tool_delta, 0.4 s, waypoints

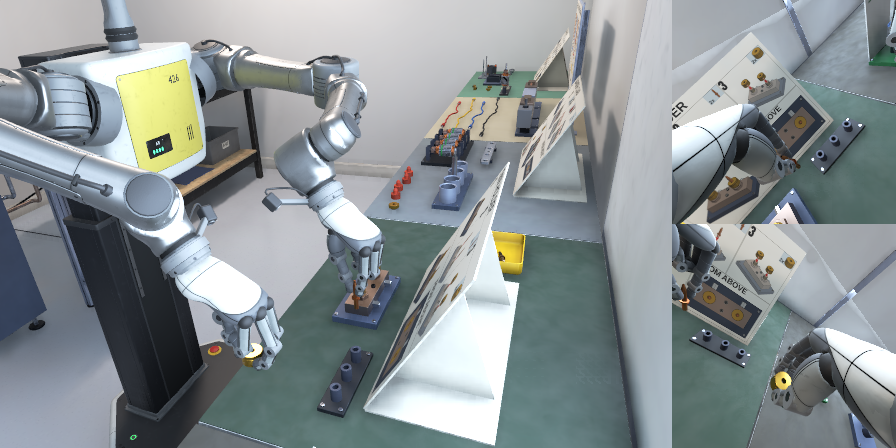R -148 446 525, 0 100 0, 88 0 -48, 20, tips 15 32 134, 26 68 135, 6 68 135, -11 47 60. L 2 462 692, 1 100 -1, -78 1 62, 0, tips 17 -39 135, 18 -58 136, 7 -48 70, -11 -46 62. Base. Camera 589, -3 44 90, 100 7 0

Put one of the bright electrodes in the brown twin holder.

R530503500500500493485t493526491i497487496m500487494r500500500 L426546501498500500501t501492497i502508497m500500500r500500500
